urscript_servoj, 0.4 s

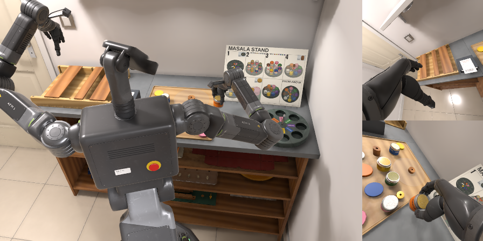R joints -4 61 17 113 63 -73 4, 405 -437 117, 1 0 -100, 99 15 1, 44, tips 15 17 124, 24 75 125, 6 75 126, -11 43 56, -22 41 51. L joints 112 45 -65 90 79 -102 41, 493 242 465, 0 0 -100, -100 2 0, 96, tips 15 12 123, 21 -106 124, 4 -106 125, -13 -107 122, -28 -104 102. Torso joints 341. Base. Camera -759 -54 1053, 74 -12 -66, -20 -98 -5
servoj([-0.0779, 1.0579, 0.2987, 1.9683, 1.1015, -1.2704, 0.0697]) # right
rq_move(139) # right
set_thumb([0.015, 0.017, 0.124]) # right
set_index([0.024, 0.075, 0.125]) # right
set_middle([0.006, 0.075, 0.126]) # right
set_ring([-0.011, 0.043, 0.056]) # right
set_little([-0.022, 0.041, 0.051]) # right
servoj([1.9478, 0.7833, -1.1382, 1.5721, 1.3761, -1.7855, 0.7099]) # left
rq_move(0) # left
set_thumb([0.015, 0.012, 0.123]) # left
set_index([0.021, -0.106, 0.124]) # left
set_middle([0.004, -0.106, 0.125]) # left
set_ring([-0.013, -0.107, 0.122]) # left
set_little([-0.028, -0.104, 0.102]) # left
set_torso([0.341])
set_base([0.000, 0.000, 0.0000])

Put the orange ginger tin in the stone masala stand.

servoj([-0.3199, 1.0011, 0.7380, 1.7210, 1.2077, -1.3199, -0.2394]) # right
rq_move(178) # right
set_thumb([0.016, 0.028, 0.122]) # right
set_index([0.023, 0.069, 0.124]) # right
set_middle([0.006, 0.070, 0.124]) # right
set_base([0.000, 0.000, -0.0001])
